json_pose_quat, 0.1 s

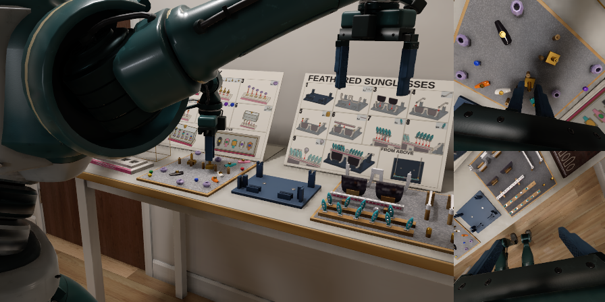R 489 -257 297, 0 0 -100, 0 -100 0, 110. L 491 230 48, 0 0 -100, 70 71 0, 21. Base. Camera -120 -647 376, 58 76 -28, 79 -61 1
{"right": {"position": [0.489, -0.257, 0.297], "rotation": [0.000, -1.000, 0.000, 0.000], "gripper": 0.110}, "left": {"position": [0.491, 0.230, 0.048], "rotation": [0.002, -0.380, -0.925, 0.000], "gripper": 0.021}, "base": [0.000, 0.000, 0.000]}

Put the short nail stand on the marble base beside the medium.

{"left": {"position": [0.491, 0.230, 0.038]}}
